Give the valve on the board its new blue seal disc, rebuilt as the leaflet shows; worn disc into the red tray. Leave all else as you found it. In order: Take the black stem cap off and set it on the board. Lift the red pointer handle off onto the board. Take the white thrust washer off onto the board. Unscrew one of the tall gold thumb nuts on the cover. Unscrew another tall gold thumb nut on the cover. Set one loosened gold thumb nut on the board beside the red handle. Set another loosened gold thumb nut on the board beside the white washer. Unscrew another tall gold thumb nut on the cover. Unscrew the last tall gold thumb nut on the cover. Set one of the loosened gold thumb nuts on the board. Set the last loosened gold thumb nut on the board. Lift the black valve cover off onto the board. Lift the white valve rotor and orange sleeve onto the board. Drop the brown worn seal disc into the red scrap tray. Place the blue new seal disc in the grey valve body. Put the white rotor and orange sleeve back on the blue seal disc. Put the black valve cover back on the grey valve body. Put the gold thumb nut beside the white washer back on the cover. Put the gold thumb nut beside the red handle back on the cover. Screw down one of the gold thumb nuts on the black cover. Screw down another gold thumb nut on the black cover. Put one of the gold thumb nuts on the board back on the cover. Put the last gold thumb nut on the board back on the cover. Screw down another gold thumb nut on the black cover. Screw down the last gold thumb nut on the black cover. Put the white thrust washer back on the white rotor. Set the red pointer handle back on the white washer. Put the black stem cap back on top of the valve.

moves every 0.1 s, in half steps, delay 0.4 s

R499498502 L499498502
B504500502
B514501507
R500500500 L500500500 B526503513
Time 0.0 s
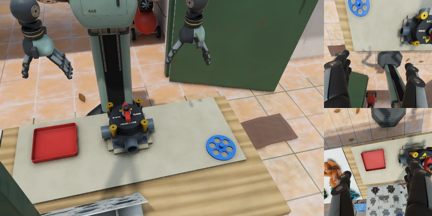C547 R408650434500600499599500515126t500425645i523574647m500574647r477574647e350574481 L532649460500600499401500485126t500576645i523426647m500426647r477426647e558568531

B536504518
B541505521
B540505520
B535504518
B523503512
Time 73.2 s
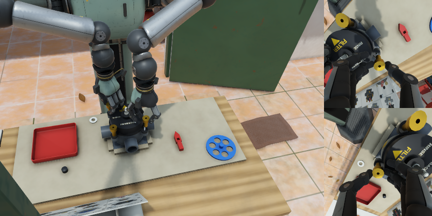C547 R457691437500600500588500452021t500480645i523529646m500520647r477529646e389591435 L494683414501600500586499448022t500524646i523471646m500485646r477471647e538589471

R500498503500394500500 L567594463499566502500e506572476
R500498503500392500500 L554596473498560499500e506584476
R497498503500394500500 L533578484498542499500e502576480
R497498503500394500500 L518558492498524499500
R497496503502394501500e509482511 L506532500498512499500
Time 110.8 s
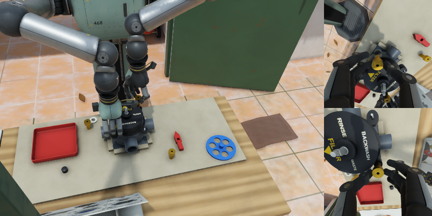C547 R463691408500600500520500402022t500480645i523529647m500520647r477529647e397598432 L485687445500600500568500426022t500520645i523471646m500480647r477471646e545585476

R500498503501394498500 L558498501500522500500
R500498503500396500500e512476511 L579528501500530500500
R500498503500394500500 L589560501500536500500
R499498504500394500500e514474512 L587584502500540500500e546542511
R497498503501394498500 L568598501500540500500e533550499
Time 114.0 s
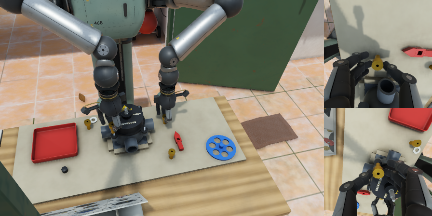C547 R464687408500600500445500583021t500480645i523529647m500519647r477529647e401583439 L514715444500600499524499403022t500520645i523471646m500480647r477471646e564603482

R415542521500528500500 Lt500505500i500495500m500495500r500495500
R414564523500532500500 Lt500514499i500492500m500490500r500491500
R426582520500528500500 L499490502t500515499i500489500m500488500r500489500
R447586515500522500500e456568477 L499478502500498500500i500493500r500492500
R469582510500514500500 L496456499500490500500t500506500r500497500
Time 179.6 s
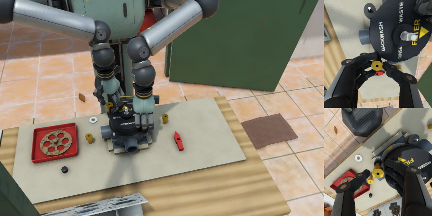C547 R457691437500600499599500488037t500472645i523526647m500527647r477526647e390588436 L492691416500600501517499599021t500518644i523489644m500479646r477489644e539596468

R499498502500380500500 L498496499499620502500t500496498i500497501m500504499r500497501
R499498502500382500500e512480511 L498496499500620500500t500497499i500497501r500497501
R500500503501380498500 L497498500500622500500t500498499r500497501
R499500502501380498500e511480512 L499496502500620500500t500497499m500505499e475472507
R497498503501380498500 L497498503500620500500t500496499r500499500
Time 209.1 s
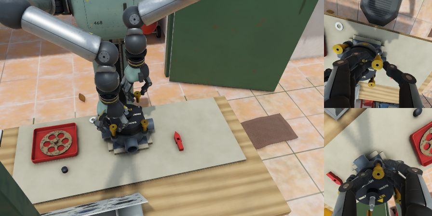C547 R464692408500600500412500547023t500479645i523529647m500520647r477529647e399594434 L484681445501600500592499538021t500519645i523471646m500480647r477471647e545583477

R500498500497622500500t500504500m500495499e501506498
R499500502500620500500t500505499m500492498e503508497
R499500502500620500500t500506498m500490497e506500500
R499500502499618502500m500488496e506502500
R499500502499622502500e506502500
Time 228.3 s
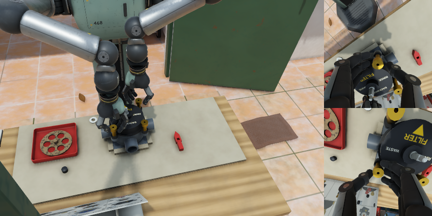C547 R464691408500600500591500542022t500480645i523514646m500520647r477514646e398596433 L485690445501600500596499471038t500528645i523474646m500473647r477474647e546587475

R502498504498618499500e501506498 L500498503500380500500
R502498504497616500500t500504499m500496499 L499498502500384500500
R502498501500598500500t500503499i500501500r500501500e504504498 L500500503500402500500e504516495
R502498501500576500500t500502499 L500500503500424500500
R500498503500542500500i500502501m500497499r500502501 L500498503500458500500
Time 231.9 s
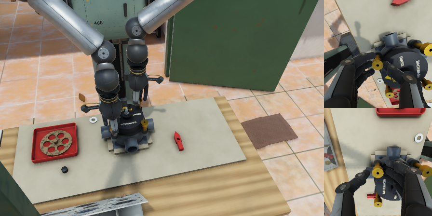C547 R464691408500600500461500592037t500471645i523526647m500526647r477526647e408577444 L485690445500600500474500404022t500520645i523485646m500480647r477486646e540579477

R500498503501386498500e500506497 L500498503499614502500
R499498502501388498500e498508496 L500496503500612500500
R499498502501386498500e504502498 L502498501500614500500m500506499
R499500502501386498500e504502498 L502498501500614500500t500495498i500499500r500499500
R500498503500388500500e501506496 L503496503500612500500t500495499m500505499e497500500
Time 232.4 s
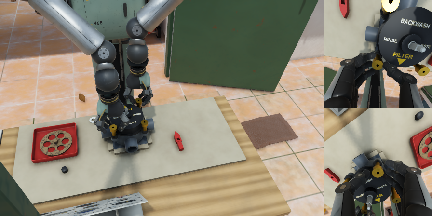C547 R464691408500600501400500510037t500471645i523526647m500526647r477526647e409576444 L485691445499600500403499477022t500520645i523486646m500480646r477486645e536573479

R500498503500394500500e500508494 L502498501500606500500t500496499m500504499
R502498501501414498500e498506496 L502498501499586502500m500505499
R500500503501438498500 L502498501500564500500
R499500504500470500500 L502498501500532500500i500499501m500504499r500499501
Lt500496499
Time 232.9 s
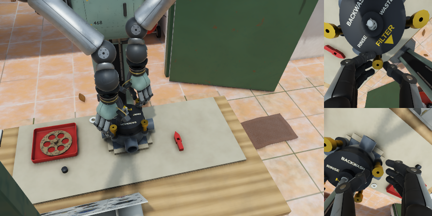C547 R464691409500600500442500418037t500471645i523526647m500526647r477526647e408577444 L485690445500600501432499573022t500520645i523485646m500480647r477486645e531569481

R500498500
R500498500 Lt500497499i500499500m500503499r500499500
Rt500504500i500497500m500497500r500497500 Lt500498500m500502500
Rt500506500i500495500m500495500r500494500 Lt500499500i500500499m500501500r500500499
R499498502i500495500m500495500 Lt500500499i500499500m500499500r500499500
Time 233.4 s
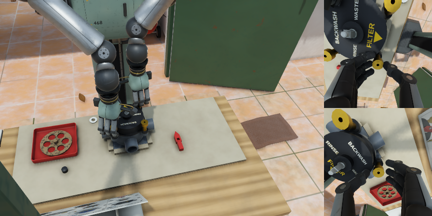C547 R464691408500600500477500403037t500471645i523526647m500526647r477526647e409577444 L485690445500600501465500594022t500521645i523484646m500480647r477485646e529567482

R500498500t500506500i500495500m500495500r500494500 Lt500500499
Rt500505500i500495500m500495500 Lt500501500m500498500
Rt500507498i500497499m500497499r500497499 Lt500501500i500498500r500498500
R499498502500510500500t500514495i500494498m500494498r500494498 L499498502500490500500t500504500i500495500m500495500r500495500
R499498502498534499500t500517492i500493497m500492497r500493497e489518485 L499498502500464500500t500508499i500491500m500493499r500491500
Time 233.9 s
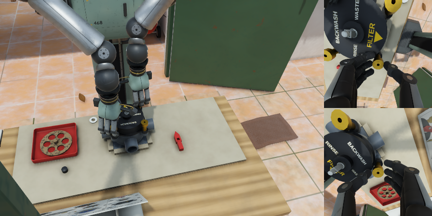C547 R464691408500600501476500403028t500476645i523522647m500522647r477521647e409577444 L485690445500600501465500594024t500522645i523484646m500480647r477484646e529567482

R500498500498564499500t500514494i500495498e474540472 L499500502500436500500t500507499m500495499r500492500e523522489
R501498498499594502500t500513495i500497499m500491497r500496499e468556464 L499500502500406500500t500503500m500498500e541540483
R500498497499614502500t500511496i500499500m500490497 L499500502500388500500
R498496499499618502500 L499500502500384500500
R498496499499620502500t500510497r500500501 L499500504501380498500
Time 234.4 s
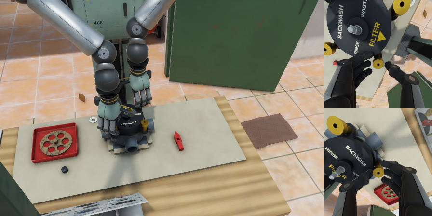C547 R464691409500600500453500411021t500481644i523513644m500521646r477513644e405580441 L485690445500600500442500581036t500528645i523476646m500474646r477477646e532569481

R497496500499622502500i500500501m500491498 L499498504500378497500
R497498500497620500500t500509498i500501501r500501501e491524489 L499498502498382499500e512520492
R497498500497616500500t500507498m500493498r500502500 L499498502498384499500
R496496502500616500500t500504499i500503501m500494499r500503501e495522490 L497498503500384500500
R497498503500616500500t500502499m500495499r500503501 L497500503500384500500
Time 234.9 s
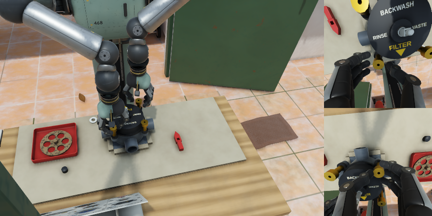C547 R464691408500600501401500489021t500482644i523512644m500521646r477511645e401589436 L485690445499600501400499497037t500529645i523474646m500473647r477474646e539576478

R497498503499616502500t500502499i500504501m500496499r500503501e500516494 L499500502500384500500
R499498504500616500500t500501500e504506498 L499498502500384500500
R500498503500620500500e504506498 L500498503500380497500
R500498503499620502500m500495498r500501500e507500501 L500498503500378497500
R499498502499620502500t500503499e506502500 L497500503500380500500e504518493
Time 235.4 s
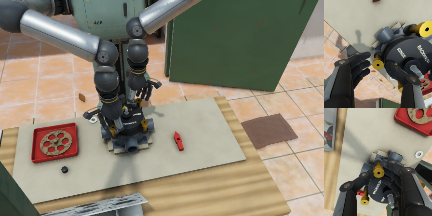C547 R464691408500600500454500589022t500481645i523516646m500521647r477514646e398596433 L485690445499600500467499406037t500528645i523474646m500473647r477474646e544583476

R500498503500620500500m500496499e504502501 L499500502500382500500e501508496
R500498503500620500500e503502500 L499498502500380500500
R499498504499620502500t500504499e507498501 L500498503498380499500
R499500504499618502500t500506498i500499500m500495499r500499500e504506498 L500498503498382499500
R499498504500618500500e503502500 L499498504500382500500
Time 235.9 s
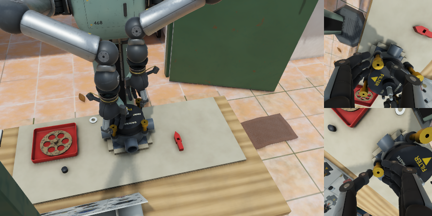C547 R464691408500600500560500580023t500480645i523517646m500520647r477516646e398596433 L485690445500600500570500429037t500528645i523474646m500473647r477474646e546588475

R500498503500620500500e503502500 L497500503500380500500e502516494
R500498503499618502500t500505499m500496499e506500500 L499500502500382500500e500508497
R502498504500620500500t500504499e504506498 L500498503500380500500e494492500
R503498505498618499500i500501500r500501500e506502500 L502498504500382500500e496492502
R503498503497612500500t500503499m500497499 L500498503498388499500
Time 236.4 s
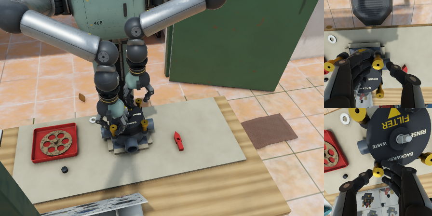C547 R464691408500600500600500493023t500480645i523517646m500520647r477515646e398596433 L485690445500600500598500521037t500528645i523474646m500473647r477474646e547592474

R502498501499592502500t500503499m500497499 L502498501500408500500
R500500500500568500500e501514496 L500498500500432500500
R500500500500536500500t500505498m500496498 L500500500500466500500
Rt500506498i500499500m500496499 L499500502500490500500
Rr500499500
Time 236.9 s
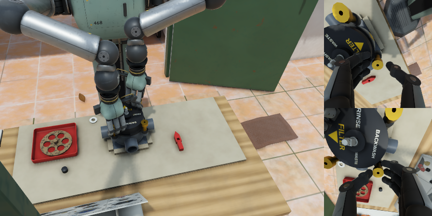C547 R464691408499600500535500406024t500479646i523517646m500520647r477516646e398598432 L485690445500600500521499598037t500528645i523474646m500473647r477474646e548593474

Rt500508498i500498500m500496499
Rt500505498i500499499m500497499
Rt500501500i500501500m500499500
Rt500499500m500501500r500501500
Rt500499500i500502501r500502500
Rt500499500i500502500m500502500r500503500
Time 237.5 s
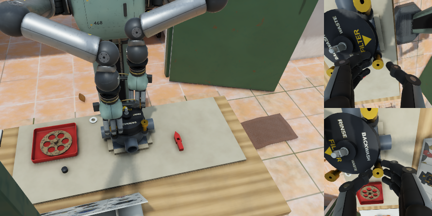C547 R464691408499600500520500402022t500479645i523516646m500519646r477515646e398598432 L485690445500600501505499600037t500528645i523474646m500473647r477474646e548594473

Rt500499500i500503500
Rt500496500i500505500m500504500r500505500
Rt500493499i500507500m500506500r500508500
R499496504t500494499i500506500r500508500
R499488504t500497499i500505500m500503500
R496478502e502478507
R490466499e498466511
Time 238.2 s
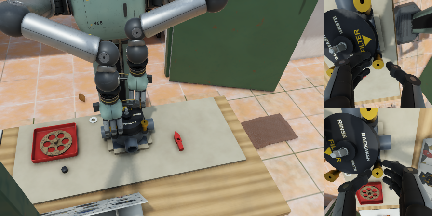C547 R464691408500600500520500402029t500475646i523521646m500522647r477519646e398598432 L485690445500600501505499600037t500528645i523474646m500473647r477474646e548594473

R476460497e484466512
R451462492
R428468485
R412478481
R412486481e437480514
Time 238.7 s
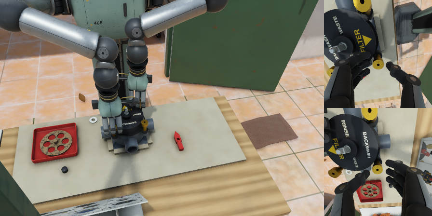C547 R463686408500600500520500402037t500471645i523526646m500526647r477526646e396592434 L485690445500600501505499600037t500528645i523474646m500473647r477474646e548594473

R434490487e461474517
R461492493e479484511
R484496500 L502498504
hold
hold
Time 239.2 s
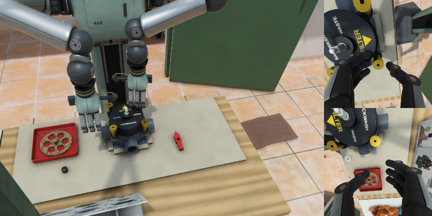C547 R445680403500600500520500402037t500471645i523526646m500526647r477526646e382588437 L485690445500600501505499600037t500528645i523474646m500473647r477474646e548594473

hold
Ri500502501m500501500r500502501
Rt500491503i500514503m500509502r500515503
Rt500475505i500538502m500526504r500539502
Rt500463502i500555494m500539501r500555494
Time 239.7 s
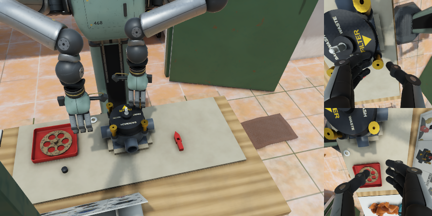C547 R440679402500600500520500402037t500471645i523526646m500526647r477526646e378586438 L485690445500600501505499600037t500528645i523474646m500473647r477474646e548594473

Rt500461498i500559482m500538498r500559481
Ri500535486m500525496r500541481
Rt500484496i500516490r500519488
Ri500510492r500509493
hold
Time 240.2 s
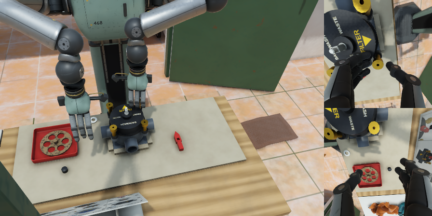C547 R440679402499600500520500402104t500440649i523580644m500562650r477580644e378586438 L485690445500600501505499600037t500528645i523474646m500473647r477474646e548594473

R499498504500496500500t500500499m500498500 Lt500497500i500502501m500503500r500502501
R499498513500484500500t500505500m500494500 Lt500494500i500504501m500506500r500504501
R497500524500466500500t500508500m500491500 Li500505500r500504500
R495500539500440500500t500510499m500490499 L500498503500502500500t500494500i500506500m500506500r500506500
R492502554501416498500t500510499m500490499e484482512 Lt500498499i500502499m500501499r500502499
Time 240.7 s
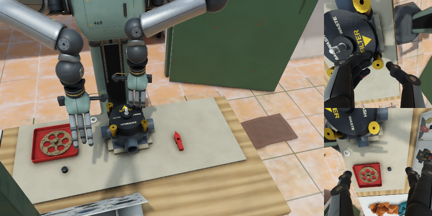C547 R440679402499600500520500402126t500426645i523601630m500574647r477602629e378586438 L485690445500600501505499600037t500528645i523474646m500474647r477474646e548594473

R491502564501402498500t500508499m500490499e483478517 Lt500489496i500506498m500506498r500506498
R492504567500396500500t500507500m500490500e485478517 L500500503498508499500t500478491i500511496m500512496r500511496
R492504570500392500500t500506500m500489500 L499498502500532500500t500473487i500514495m500516494r500513495e494490500
R492504570503392500500t500506500m500489500 L500498500499562502500t500477489i500510497r500509497
R492504567503392500500t500507500m500488495 L500498497499590502500t500479491m500518495r500505499
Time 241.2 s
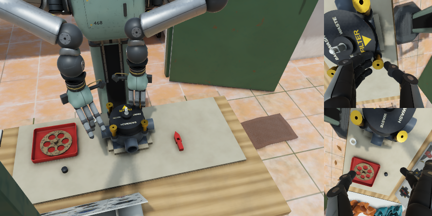C547 R438680414500600500574500433101t500439645i523602629m500558646r477603629e374582442 L485690445500600501506499600025t500522645i523480646m500479647r477480646e548594473

R490504566502392501500t500508500m500488491e492484512 L498496496500610500500t500483493i500500501m500517495r500501501e489480504
R490504566500394500500t500509500m500489487e495482514 L497496497500618500500t500486495i500498502m500514497r500498502
R490510563501400498500t500509497m500490488e496488510 L496496499500618500500t500489496i500496502m500512497r500497502
R492522554503414500500t500509494m500492493e503498500 L496496499502620501500t500491497i500496501m500511497r500496501
R493536542502434501500t500509491m500497497 L496498499502622501500t500494498i500495501m500509497r500495501
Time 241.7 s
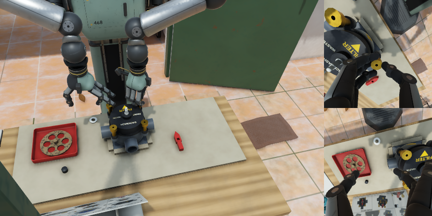C547 R437681430500600500598500519078t500446645i523602629m500542644r477603629e370578445 L485691445500600500556499583021t500517643i523493642m500478647r477492642e547592474

R496556526502462501500t500509488m500497499 L496498499499622502500t500496498i500495501m500507498r500495501e486478507
R498572511501482498500t500510488 L496498502499620502500t500496499m500508498
R499582504t500509493e514568457 L496498502500622500500
R500582503t500507501i500499501m500488496r500497502e514576457 L496498502500622500500t500491497i500501500m500509497r500501500
R499576504t500496503i500500499m500499500r500499500 L497498503500618500500
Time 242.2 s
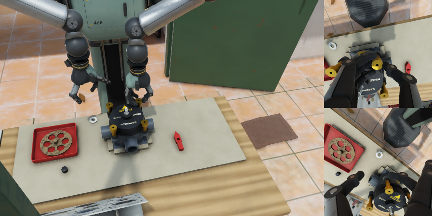C547 R435690445500600500555501584049t500462637i523602629m500529631r477603629e372577445 L485690445500600500597499476022t500519644i523487645m500479647r477487645e544584476

R499566504t500498499m500502501r500501499 L499496504500618500500t500490497e483478507
R500544503t500500498e512540484 L500496503502618501500t500491497
R500526503t500503498e502534489 L500498503502618501500t500492497
Re500520494 L499496504500620500500t500493498m500509498
Rt500502499 L499496504500618500500t500494498i500499501m500508498r500499501
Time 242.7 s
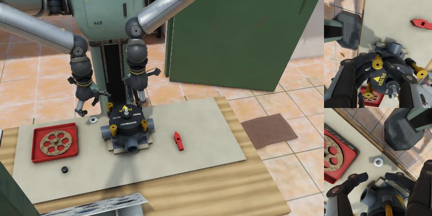C547 R434709445500600500552500585037t500468632i523601630m500523629r477601630e375592436 L485691445500600499530499405021t500519644i523487645m500480647r477486645e541580477

R500498503i500502498 L502498504500620500500e481480507
L502498504499622502500t500495499i500499501m500507499r500499501
L502498504499620502500t500496499i500499500m500507498r500499500e478480507
Ri500502498 L502498504500618500500i500499500r500499500
L500498503500620500500t500498499i500498500m500505498r500498500e486494501
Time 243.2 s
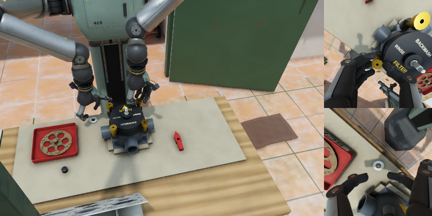C547 R434715445500600500552500585039t500470629i523598633m500527631r477603629e376598434 L485690445500600500428500430022t500519645i523486645m500479647r477486645e536574479

L502498501500620500500
Ri500504497 L502500501502620501500m500507498
L502500501502612501500t500495498i500501500r500501500e490496499
L502498501499592502500t500492497i500502499m500507498r500502499e507508495
Ri500504496 L500498503499566502500t500489496i500503499m500509497r500503499
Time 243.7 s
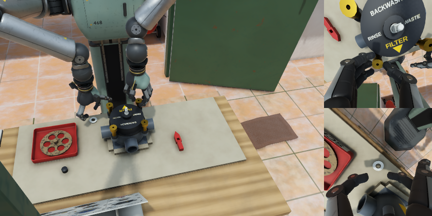C547 R434715445500600500552500585039t500470629i523596635m500527631r477603629e376598434 L485690445500600500406500535023t500520645i523485646m500479647r477484646e531569481

Ri500504496 L503498503500534500500
Li500502500r500502500
hold
L502498501500500500500t500491497
Lt500492498m500508498
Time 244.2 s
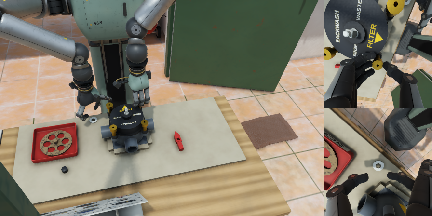C547 R434715445500600500552500585039t500470629i523599632m500527631r477603629e376598434 L485690445500600501463499593022t500520644i523486645m500480647r477486645e530568481

Lt500493498i500499500r500499500
R502500501 Lt500494498i500498500m500507498r500498500
R502508501e501520496 Lt500495499m500506499
R502520501e499534492 Lm500507498
R502534501e499546489
R500542503e506546490 Lt500494498
R502540504
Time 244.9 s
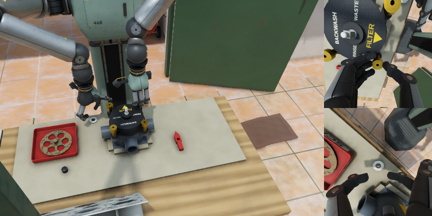C547 R435716445500600500552500585039t500470629i523599633m500527631r477603629e376600433 L485690445500600501464499593022t500520645i523486645m500480647r477486645e530568482

R503534503
R502522501e504526495
R500512503e497524497
hold
hold
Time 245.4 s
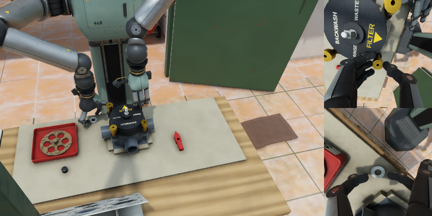C547 R435725445500600500552500585039t500470629i523599633m500527631r477603629e377608431 L485690445500600501464499593022t500520645i523485645m500480647r477485645e530568482

Rt500501500 Lt500495498m500506498
Rt500504500m500496500 Lt500498499m500503499
Rt500505500m500495500 Lt500501500m500499500
Li500499500r500499500
Rt500504500m500495500 Lm500499500
Rm500496500 Lt500501500i500498500m500499500r500498500
Rt500503500m500500501 Lt500502500i500497500m500498500r500497500
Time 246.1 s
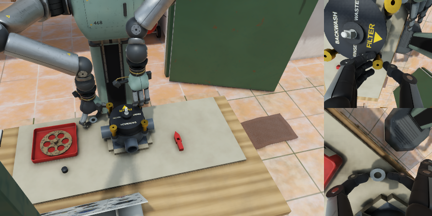C547 R435727445500600500552500585038t500471629i523599633m500527630r477603629e377612430 L485690445500600501464499593022t500520645i523485645m500480647r477485645e530568482

Rt500501499i500503497m500497499r500498502 L502498501t500506500i500493501m500495500r500493501
R500498503i500501499m500495498r500495504 L502490501t500507500i500491501m500494500r500491501
R500496503t500502499i500500499m500494498r500494505 L502480501500498500500t500505500i500492501r500492501
R502492501t500503499i500500499r500494505 L504470501500488500500i500494501
R502484501i500501500r500495504 L510464498500476500500
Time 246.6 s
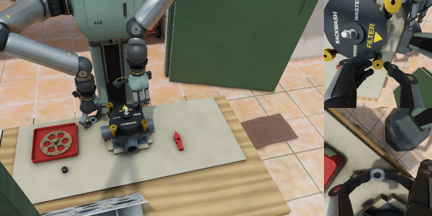C547 R435727445500600500552500585029t500475629i523599633m500522631r477603629e377612430 L485690445500600501464499593029t500524645i523482645m500477647r477482645e530568482

R500472503t500504499m500495499r500495504 L519470490500452500500r500498500
R500460503t500505498i500501499m500494498r500495503 L527478484500426500500
R500450500t500506498i500498502m500493498r500495503 L536490481500408500500e550534491
R500442500i500495504m500491497r500495503 L543496479498396499500e553542488
R500438503t500507497i500495504m500490496r500495503 L543502479500392497500e542536492
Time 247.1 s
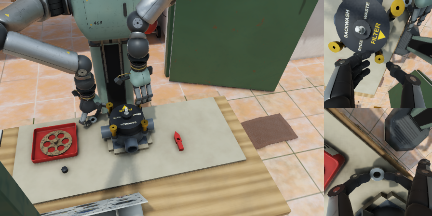C547 R435725445500600500552500585027t500475629i523596635m500520630r477595635e376611431 L486684444500600501452499588038t500528645i523474647m500473647r477474646e532565485

R500440503t500507497i500497502m500489495r500495503 L540506479500392500500e529530494
R500438503t500508496m500488494r500494503 L537512479500390500500
R499438502t500509496m500487494r500495503 L536518481498390499500
R500440503i500501500m500486493r500495503 L536526481500390497500
R499440502i500501499r500495503 L534528482501390498500
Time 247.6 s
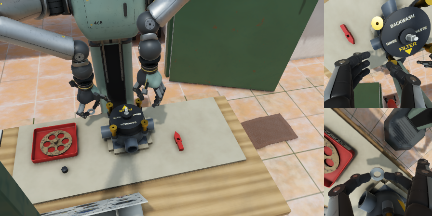C547 R435710445501600500552500585027t500475629i523592638m500520631r477588640e373602433 L497682438499600501401499515038t500528645i523473647m500473647r477473646e544572484

R499440502e491460519 L534528482498390499500e521538492
R502440501i500498501r500497501 L533528484498392499500e519536490
R513438498499506502500i500496503r500498501 L533528484498390499500e518540489
R526442491499516502500 L531528482498390499500e519544490
R548448479502530501500 L533530484500392500500e516544490
